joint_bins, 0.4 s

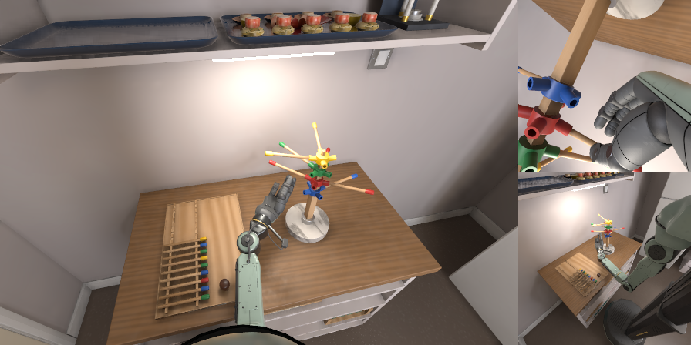R joints 8 3 96 -96 -31 -77, 653 -232 243, 44 -53 72, 68 -33 -66, 21, tips 19 36 148, 30 76 150, 8 76 150, -13 48 79. Torso joints 696. Base. Head -11 43. Camera 111 -16 821, 72 -14 -68, -19 -98 0

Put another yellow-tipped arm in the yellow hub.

91 133 126 164 72 160 34 128 131 128 128 125 128 128 126 128 128 128 128 128 128 128 128 128 128
